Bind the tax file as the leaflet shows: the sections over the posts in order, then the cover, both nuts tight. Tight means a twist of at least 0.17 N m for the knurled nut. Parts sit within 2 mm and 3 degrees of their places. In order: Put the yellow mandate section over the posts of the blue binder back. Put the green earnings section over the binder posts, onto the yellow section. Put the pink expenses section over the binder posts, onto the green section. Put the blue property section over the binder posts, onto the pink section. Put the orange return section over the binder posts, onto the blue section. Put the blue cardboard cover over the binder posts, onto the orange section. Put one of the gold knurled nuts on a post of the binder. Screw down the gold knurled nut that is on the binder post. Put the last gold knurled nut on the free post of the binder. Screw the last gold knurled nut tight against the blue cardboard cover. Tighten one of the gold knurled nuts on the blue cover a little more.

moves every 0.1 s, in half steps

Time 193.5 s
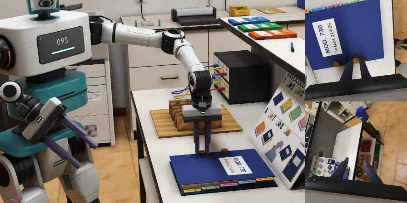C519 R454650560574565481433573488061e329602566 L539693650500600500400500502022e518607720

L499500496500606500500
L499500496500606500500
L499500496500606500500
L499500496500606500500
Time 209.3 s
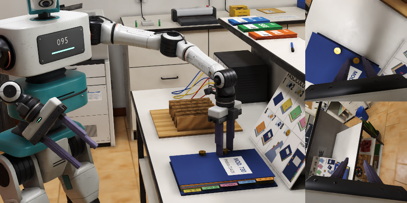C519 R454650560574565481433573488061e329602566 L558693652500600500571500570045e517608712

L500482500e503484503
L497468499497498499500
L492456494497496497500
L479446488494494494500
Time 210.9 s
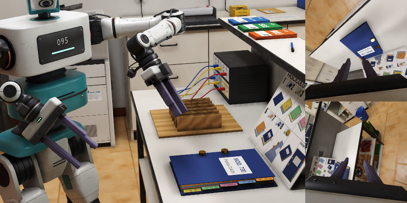C519 R454650560574565481433573488061e329602566 L519646631552578465538516591045e519589721

L442444471479480482500
L455456477483484487500e484480434
L467470483489490491500e486482452
L482484491494496494500
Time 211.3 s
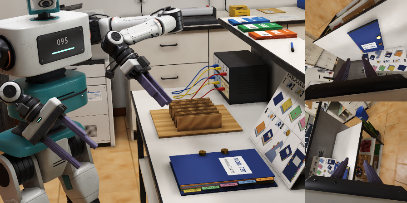C519 R454650560574565481433573488061e329602566 L509636626564567463529524593045e516585707

hold
L500500500
L500500500
hold
hold
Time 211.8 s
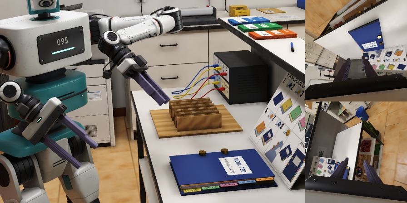C519 R454650560574565481433573488061e329602566 L508636625565566462529524592045e515585705

L500500500500498500500
hold
hold
hold
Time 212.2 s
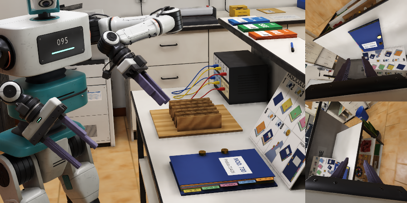C519 R454650560574565481433573488061e329602566 L508636625565566463528524593045e515585705

hold
hold
hold
hold
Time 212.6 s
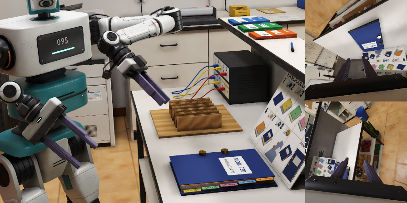C519 R454650560574565481433573488061e329602566 L508636625565566463528524593045e515585705

hold
hold
hold
hold
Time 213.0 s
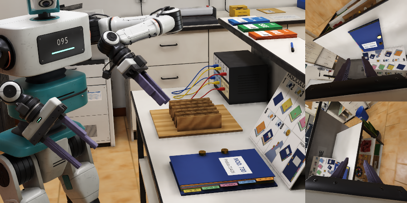C519 R454650560574565481433573488061e329602566 L508636625565566463528524593045e515585705

done
